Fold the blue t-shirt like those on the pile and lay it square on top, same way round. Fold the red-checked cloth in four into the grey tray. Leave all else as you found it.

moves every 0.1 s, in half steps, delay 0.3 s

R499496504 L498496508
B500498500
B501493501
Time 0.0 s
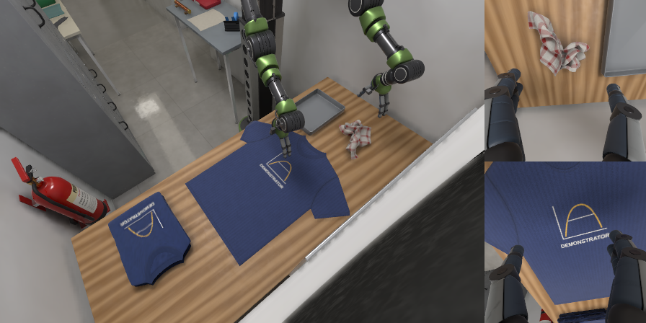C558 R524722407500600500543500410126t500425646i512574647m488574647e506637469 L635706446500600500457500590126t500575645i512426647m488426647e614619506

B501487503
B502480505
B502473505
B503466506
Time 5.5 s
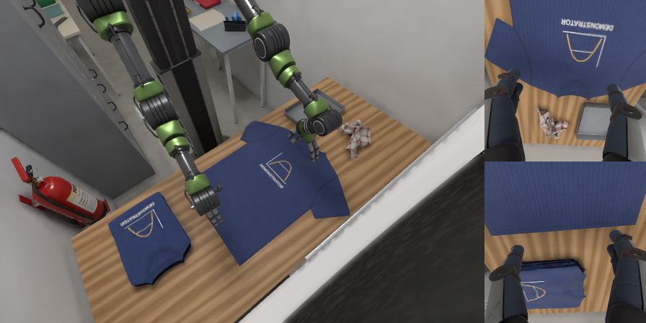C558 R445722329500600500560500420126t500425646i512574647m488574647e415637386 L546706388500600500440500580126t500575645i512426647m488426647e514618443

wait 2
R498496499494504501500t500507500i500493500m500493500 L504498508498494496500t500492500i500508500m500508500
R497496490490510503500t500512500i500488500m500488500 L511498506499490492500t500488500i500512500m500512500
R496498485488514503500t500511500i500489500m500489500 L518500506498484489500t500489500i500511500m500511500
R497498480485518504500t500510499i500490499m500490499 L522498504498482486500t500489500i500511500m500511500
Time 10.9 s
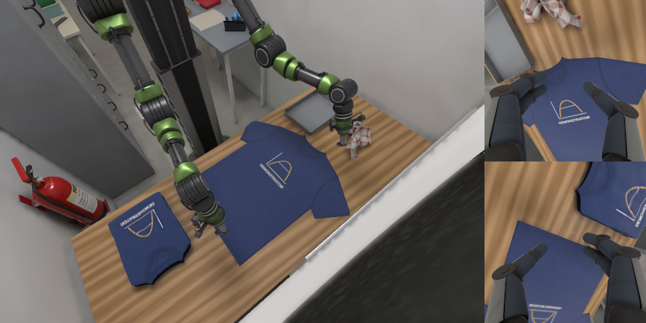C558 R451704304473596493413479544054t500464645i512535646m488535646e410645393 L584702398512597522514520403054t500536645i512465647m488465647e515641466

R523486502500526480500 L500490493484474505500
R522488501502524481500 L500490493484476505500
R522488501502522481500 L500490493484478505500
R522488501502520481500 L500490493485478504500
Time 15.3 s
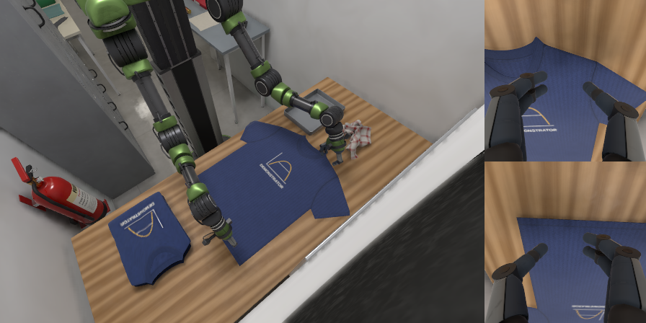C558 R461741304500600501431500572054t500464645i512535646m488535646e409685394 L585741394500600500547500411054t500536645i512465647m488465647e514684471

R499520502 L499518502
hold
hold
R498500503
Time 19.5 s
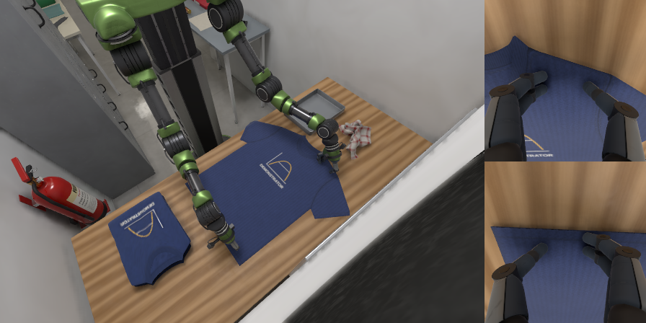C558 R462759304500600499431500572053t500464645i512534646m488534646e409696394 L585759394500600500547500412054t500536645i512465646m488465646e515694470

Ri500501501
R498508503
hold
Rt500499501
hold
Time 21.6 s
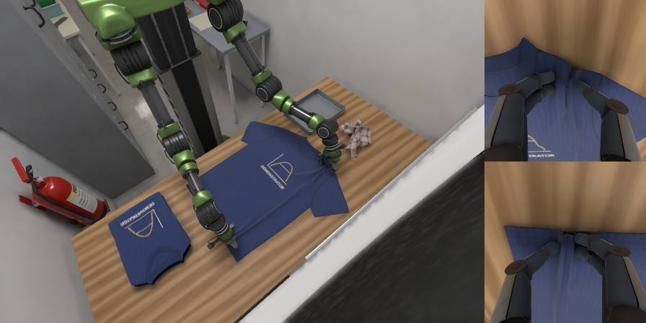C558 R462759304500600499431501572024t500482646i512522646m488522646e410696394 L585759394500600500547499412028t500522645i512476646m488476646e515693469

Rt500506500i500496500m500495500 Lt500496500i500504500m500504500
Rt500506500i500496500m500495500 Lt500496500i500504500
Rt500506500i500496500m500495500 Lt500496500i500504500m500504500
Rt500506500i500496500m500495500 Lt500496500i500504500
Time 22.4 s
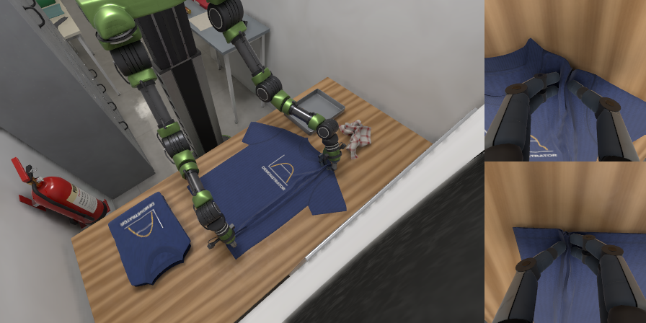C558 R462759304500600499431501572005t500493646i512515647m488514647e410696394 L585759394500600499547499412012t500512645i512484646m488483646e515693469

Ri500494499 L498508503t500501500i500505500m500505500
Ri500493499 Li500505500
Rt500512494i500491496m500490496 Lt500501500i500506500m500506500
Rt500522488i500483492m500481493 Li500506500m500506500
Rt500530481i500477487m500475488 Li500506500m500506500
Rt500529481i500477488 Li500507499m500507499
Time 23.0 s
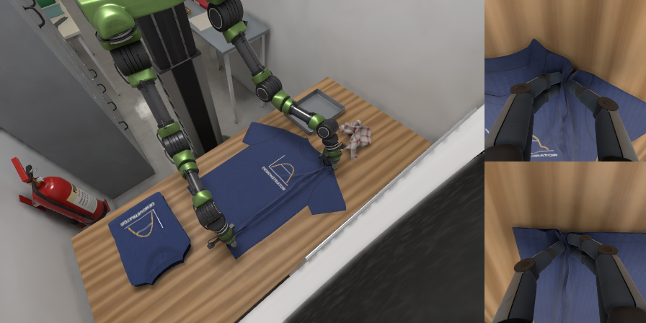C558 R462759304500600499431501572003t500491646i512510647m488513647e410696394 L585759394500600500547500412006t500511646i512488647m488486647e515693469

Li500502499m500508499
Rt500528482 L498508503t500493497i500506497m500506497
R498508503 Lt500482491i500515493m500514493
Lt500472484i500523488m500522488
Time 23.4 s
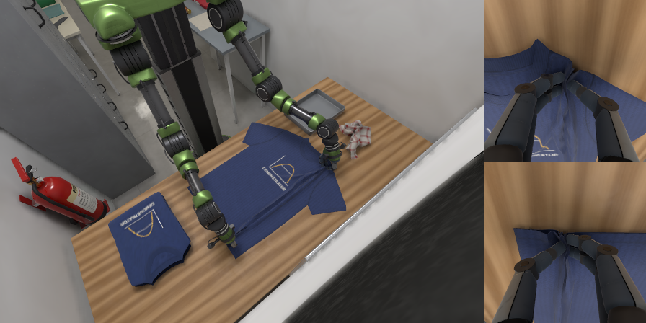C558 R462759304500600499431501572000t500493645i512509646m488511646e410696394 L585759394500600500547500412004t500512646i512491648m488490648e515693469

Lt500470482i500525487m500523488
Lm500523488
hold
L498508503
hold
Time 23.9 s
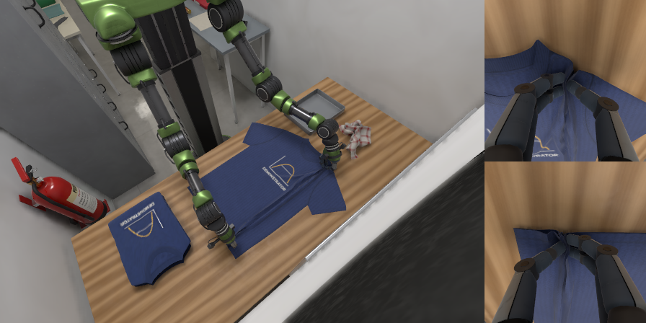C558 R462759304500600499431501572000t500493645i512509646m488511646e410696394 L585759394500600500547499412001t500510645i512492647m488493646e515693469

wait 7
L498510503
hold
L498508503
hold
hold
hold
hold
hold
R497494500500500500500 L496494502500500500500
R497480498498500499500 L494480501498500499500
R494464495497500498500 L494464498497500498500
R495448494495500496500 L495448496495500496500
R495440494495500496500 L496440495495500496500
R496438492494500495500 L496438495494500495500
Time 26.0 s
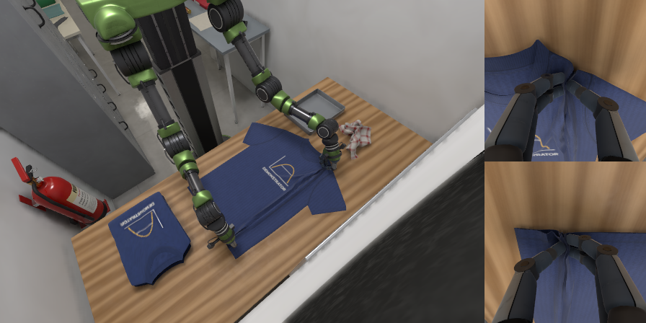C558 R462758304500600499431501572000t500493645i512509646m488511646e409696394 L585758393500600499547499412001t500510645i512492647m488493646e515694470

R496436489494500495500 L499436492494500495500
R498434489494500495500 L502434491494500495500
R500428487494500495500 L503428490494500495500
R500426487494498495500 L503426490492500497500
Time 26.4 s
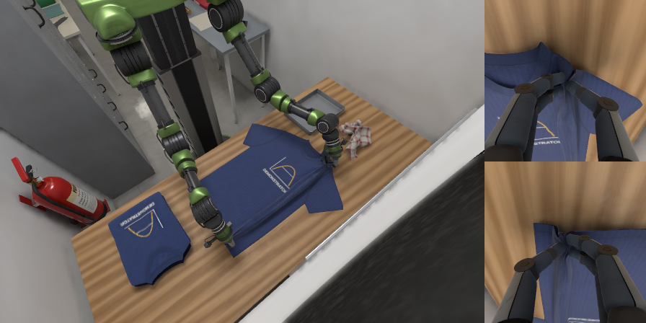C558 R461749303503600496431505572000t500493645i512509646m488511646e408697395 L585749392503600496547495412001t500510645i512492647m488493646e513696471

R502422484492498494500 L502422487491500496500
R503420482490500493500 L504420485490500493500
R507418480490500493500 L506418482490500493500
R508418479490500493500 L510418480490500493500
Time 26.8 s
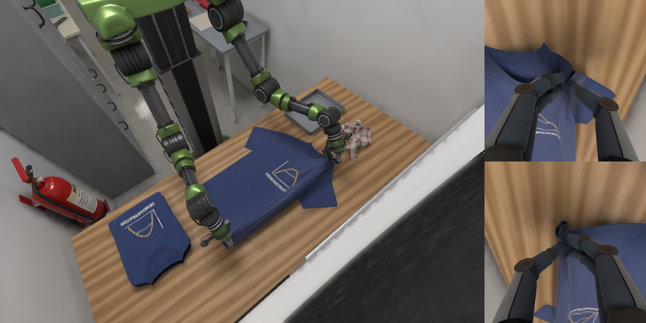C558 R462738300505600492431509572000t500493645i512509646m488511646e408697394 L585738390505600492547491412001t500510645i512492647m488493646e513696471

R511416476490500493500 L512416477490500493500
R512414474489500492500 L513414475489500492500
R513412472489500492500 L513412472489500492500
R514412471489500492500 L514412471489500492500
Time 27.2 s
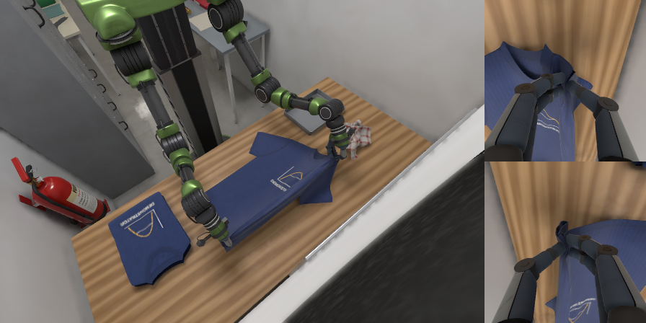C558 R463725297509599487431516571000t500493645i512509646m488511646e408695392 L587724387509599487546484413001t500510645i512492647m488493646e514694469

R515410469489500492500 L515410469489500492500
R515410469489500492500 L518410469489500492500
R518408469489500492500 L519408467489500492500
R518408469489500492500 L520408470489500492500
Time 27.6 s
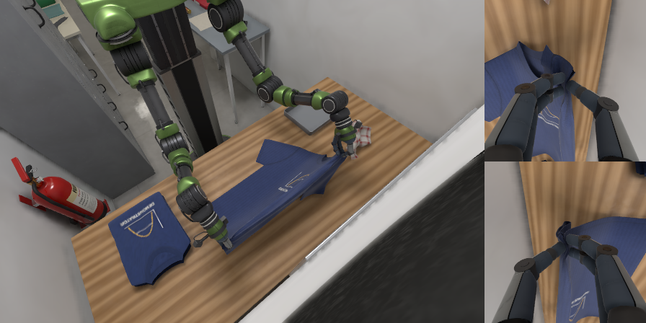C558 R465710291514597481432523570000t500493645i512509646m488511646e410691388 L589710382514597481545477414001t500510645i512492647m488493646e516691466

R518408469489500492500 L520408470487500490500
R519408472487500490500 L519408472487500490500
R519408472487500490500 L519408472489500492500
R519408474489500492500 L519408474489500492500
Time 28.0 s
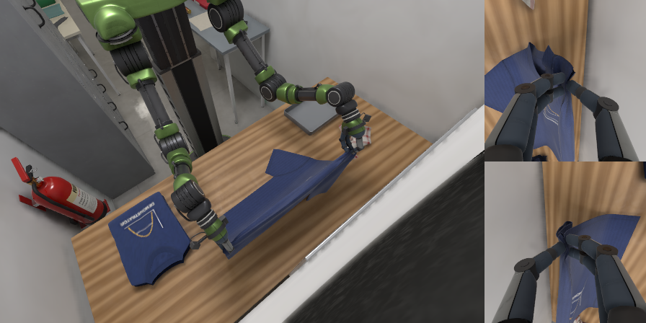C558 R469696286518595475433531568000t500493645i512509646m488510646e412685383 L593696376518595475544470416000t500510645i512492647m488493646e520685462

R519408474489500492500 L519408474489500492500
R519410474489500492500 L521410476488500493500
R519412474489500492500 L519412474488500493500
R519412474489500494500 L521412476490500493500
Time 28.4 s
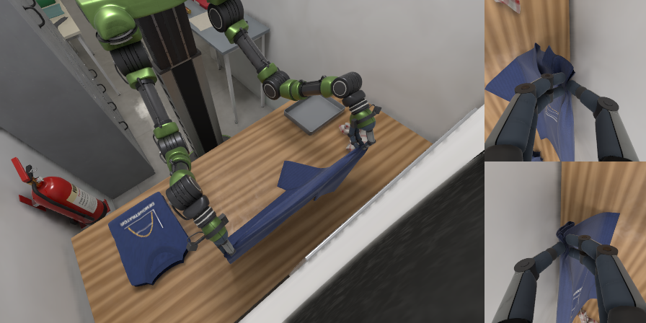C558 R472681281523592469435538566000t500493645i512509646m488510646e414679379 L596681371523592469542462418000t500510645i512492647m488493646e523679458

R518412476489500494500 L518414476490500493500
R518416476490500493500 L518416476490500493500
R515418476490500493500 L517418478490500493500
R515420476490500493500 L517420478490500493500
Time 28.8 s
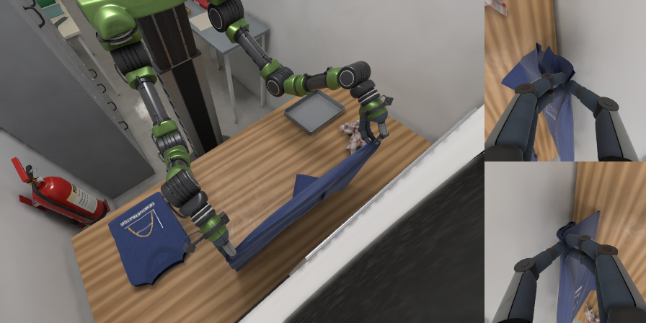C558 R476667276526589464437544564000t500493645i512509646m488510646e417671374 L600667366526589464541456420000t500510645i512492647m488493646e526671455

R517422478490500493500 L516422479490500493500
R516424479490500493500 L516424479490500493500
R516428479490500493500 L516428479490500493500
R514430481492500494500 L514432481492500494500
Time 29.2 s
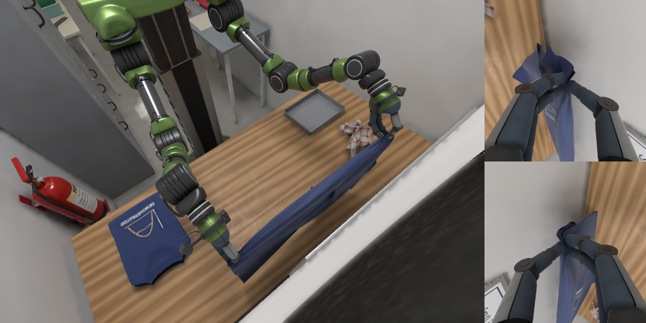C558 R479654271530586459439550561000t500493645i512509646m488510646e419663370 L603654361529586459539450423000t500510645i512492647m488493646e529663451

R513434482492500494500 L513436482492500494500
R512436484492500494500 L513436482492500494500
R511442486492500494500 L512442484492500494500
R511446486494500495500 L512446487494500495500
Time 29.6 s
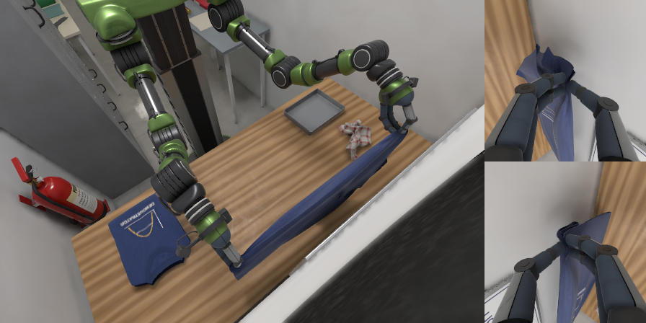C558 R482642267533583455440555559000t500493645i512509646m488510646e421655368 L606642357532583455537445425000t500510645i512492647m488493646e531655449

R510450487492500497500 L511450488494500495500
R508456489494500498500 L510456490
R505468494 L505468494
R502482497497500498500 L501480498497500498500
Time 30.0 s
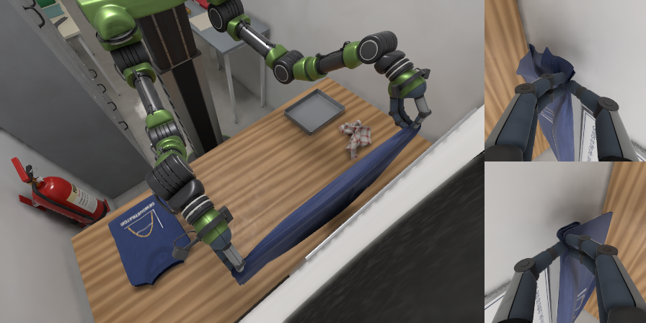C558 R484634265535581453442558557000t500493645i512509646m488510646e422648366 L608634355534581452536442427000t500510645i512493647m488493646e533647447

L499492502
hold
hold
hold
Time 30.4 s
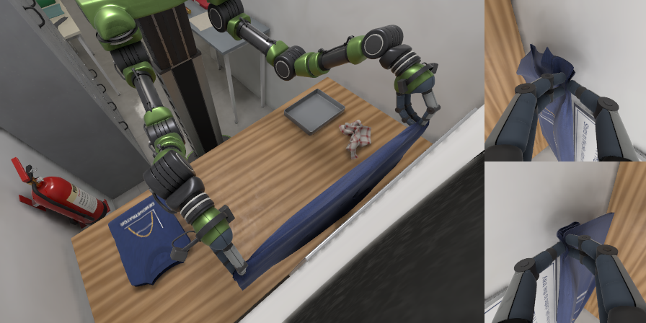C558 R485628263536579450442560555000t500493645i512509646m488510646e423643365 L609629353535579451535440428000t500510645i512493647m488493646e533642446

hold
hold
hold
hold
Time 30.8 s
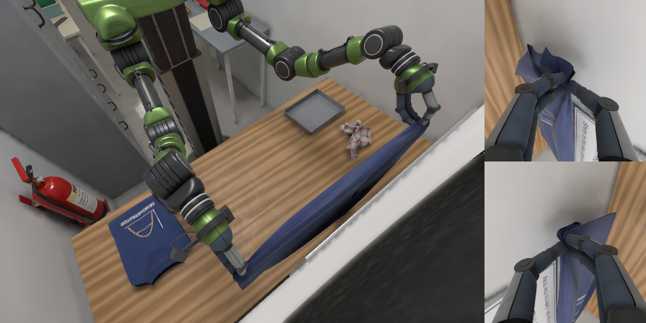C558 R485629262536579450443561555000t500493645i512509646m488510646e423643365 L609628353536579450534439428000t500510645i512493647m488493646e533643446

hold
hold
hold
hold
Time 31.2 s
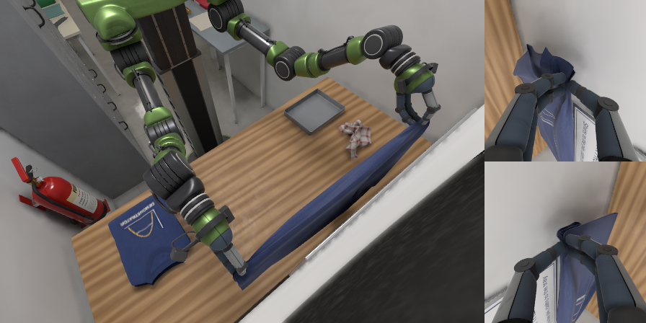C558 R485629262536579450443561555000t500493645i512509646m488510646e423643365 L609628353536579450534439428000t500510645i512493647m488493646e533643446

hold
hold
hold
hold
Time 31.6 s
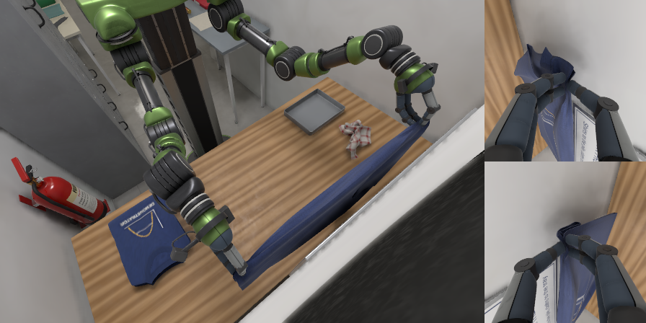C558 R485629262536579450443561555000t500493645i512509646m488510646e423643365 L609629353536579450534439428000t500510645i512493647m488493646e533643446

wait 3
R489506512 L493506512
R483514520 L487514520
R477522528 L483524530500498500500
R476524529 L479526534
R473528533 L478530536
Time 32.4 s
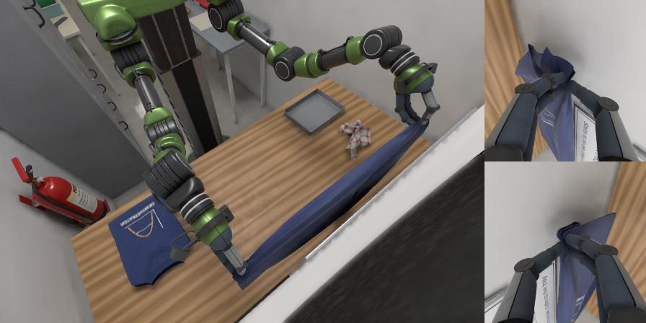C558 R485629263536579450443561555000t500493645i512509646m488510646e423644365 L609629353536579450534439428000t500510645i512493647m488493646e533643446

R472532534 L477532538
R473534537 L476536539
R471538539502500501500 L473538540
R470538540 L473540540502500501500
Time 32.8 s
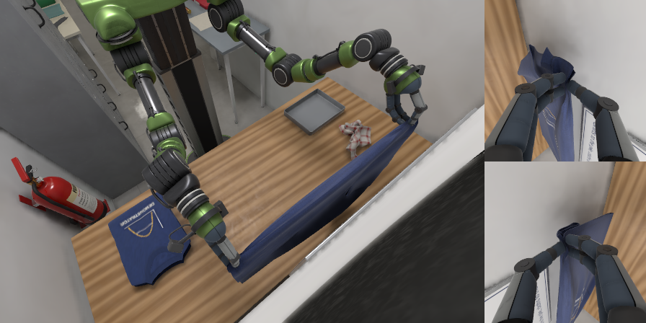C558 R481634267536579450443561555000t500493645i512509646m488510646e421652367 L606634358536579450535439429000t500510645i512493647m488493646e532652448

R470540540503500502500 L472540541503500502500
R469542542503500502500 L471542543505500504500
R469546545505500504500 L469544545
R467548545505500504500 L468548546505500504500
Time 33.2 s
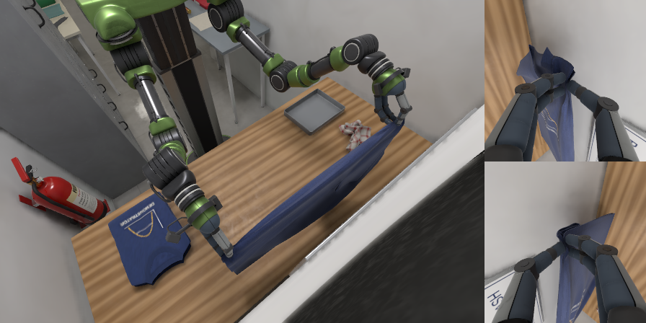C558 R477640273536579451443560555000t500493645i512509646m488510646e419662370 L602640364536579451535440428000t500510645i512493647m488493646e530662452

R465550547505500504500 L468550546505500504500
R465550547505500504500 L467552548505500504500
R464552548505500504500 L466552549505500504500
R464552548505500504500 L466554549505500504500
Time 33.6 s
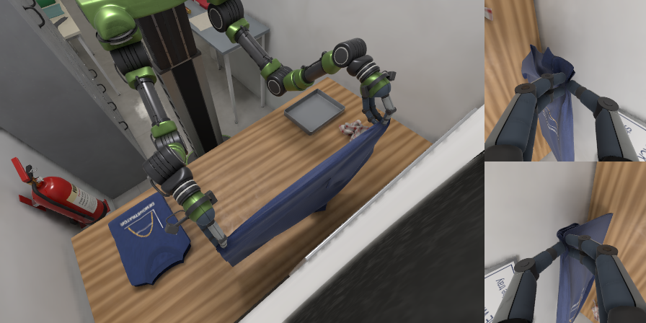C558 R472648280534581452442558557000t500493645i512509646m488510646e416671374 L597648371535581453536442427000t500510645i512493647m488493646e527671455

R463554550505500504500 L465554551505500504500
R463556550505500504500 L465556551505500504500
R463558553505500504500 L463558553505500504500
R463560553505500504500 L463558553505500504500
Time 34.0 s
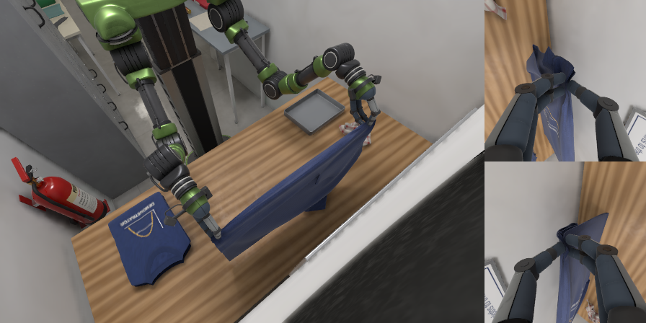C558 R466657288533583454441556558000t500493645i512509646m488510646e412680379 L592657379533583455537444426000t500510645i512493647m488493646e523680460

R462560554505500504500 L462560554505500504500
R461562553505500504500 L462560554505500504500
R461562553505500504500 L461562553506500505500
R461562553505500504500 L461562553
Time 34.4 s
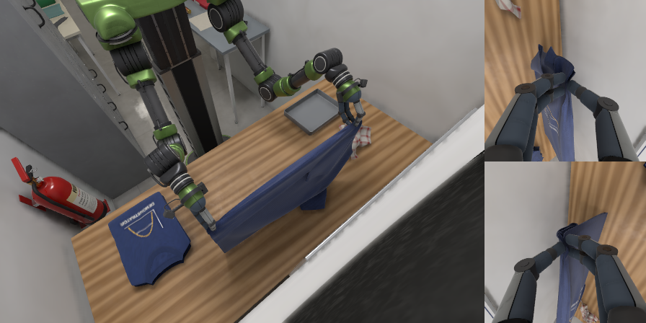C558 R460667296531585457440553560000t500493645i512509646m488510646e408689386 L586667387532584457538447424000t500510645i512493647m488493646e518689466

R459562555506500505500 L461564556505500504500
R459564555506500505500 L461564556505500504500
R459564555506500505500 L461564556506500505500
R459564555505500504500 L461564556506500505500
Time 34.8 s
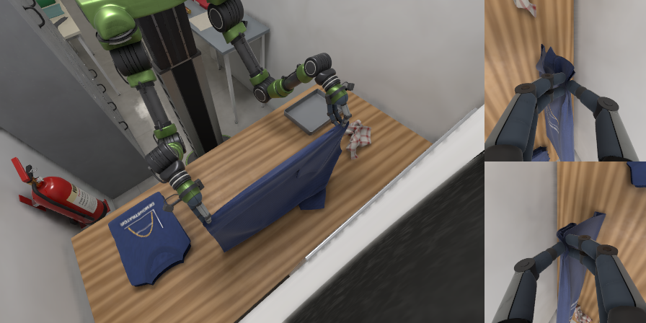C558 R454677305530586459439550561000t500493645i512509646m488510646e404698394 L579677395530586459539450423000t500510645i512492647m488493646e512698473

R459564555505500504500 L461564556506500505500
R459564555505500504500 L460564557505500504500
R458564556506500505500 L458564556505500504500
R460564557506500505500 L459564555506500505500
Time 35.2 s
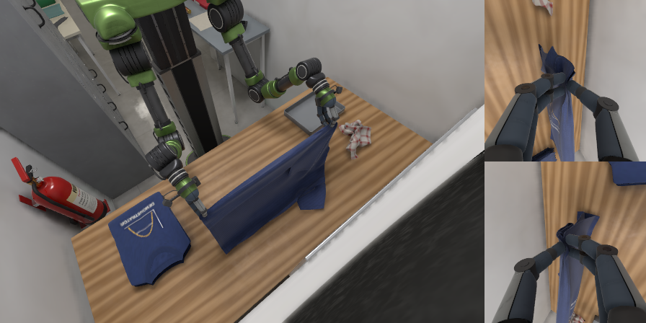C558 R448688313528588462438547563000t500493645i512509646m488510646e399705404 L573688404528588462540453421000t500510645i512492647m488493646e505705482

R461564556508500506500 L461564556508500506500
R461564556510500507500 L461564556510500507500
R461566553510500507500 L462564554510500507500
R461564553510500507500 L462564554510500507500
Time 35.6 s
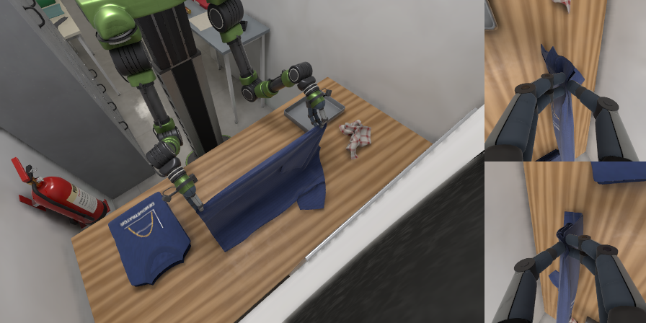C558 R441699322525590464437543564000t500493645i512509646m488510646e394711415 L567699413526590465541457420000t500510645i512492647m488493646e496711490

R461564553511500506500 L462564554510500507500
R461562553510500507500 L461562553510500507500
R462562551510500507500 L462562551510500507500
R462562551510500507500 L465562551510500507500
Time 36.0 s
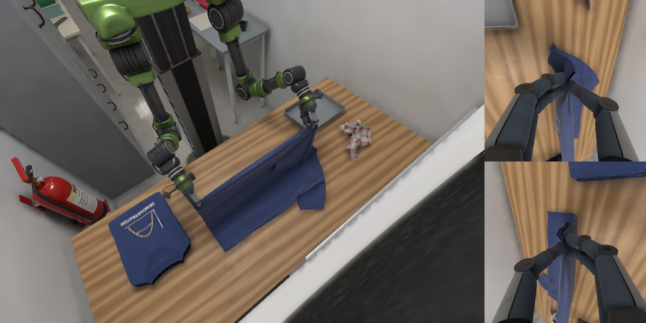C558 R435710331522593469435537566000t500493645i512509646m488510646e389715425 L560710422522593469543463418000t500510645i512492647m488493646e488715498

R463562550510500507500 L465560551510498507500
R463560550510500507500 L465560551510498507500
R464558548508500506500 L465558551510500507500
R464556548508500506500 L464556548508500506500
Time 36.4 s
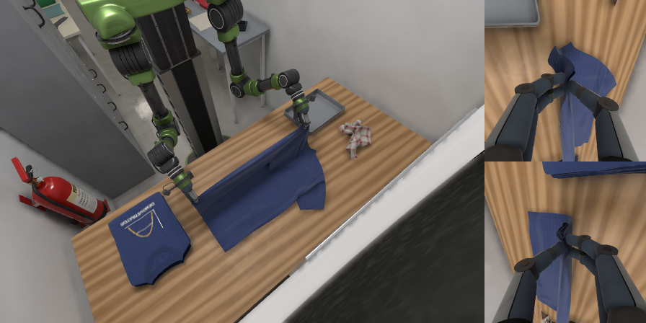C558 R429720339518595474434531568000t500493645i512509646m488510646e385717436 L554720430518595474544469416000t500510645i512492647m488493646e479717506

R465556547508500506500 L465556547508500506500
R465554547510500507500 L467554548508500506500
R468552546508500506500 L468552546508500506500
R468550546508500506500 L468550546508500506500
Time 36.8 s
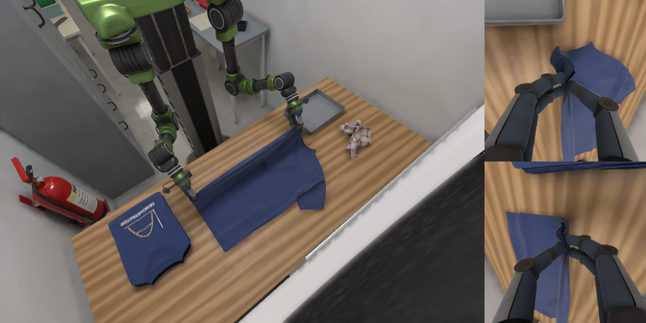C558 R423730347515597479433526570000t500493645i512509646m488511646e382717445 L548730438515597479545475415000t500510645i512492647m488493646e471717512

R469548545508500506500 L468548543508500506500
R468546543508500506500 L469546542508500506500
R469546542508500506500 L470546540508500506500
R470544540506500505500 L472544541508500506500
